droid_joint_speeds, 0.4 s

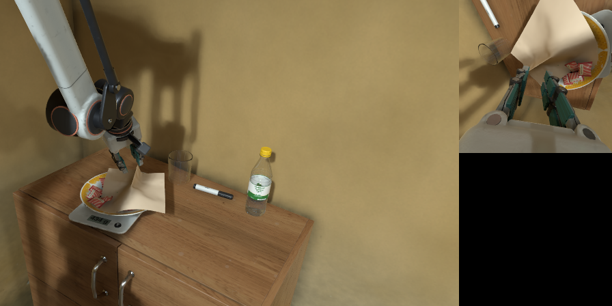R joints 35 41 155 9 61 -59, 590 -350 157, 48 -16 -86, -29 90 -33, 34. Torso joints 200. Camera -305 -297 659, 83 -32 -46, -30 -95 12

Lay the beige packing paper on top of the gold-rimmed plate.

[0.10, 0.13, 0.13, 0.26, -0.10, 1.05, 0.72, 0.000]
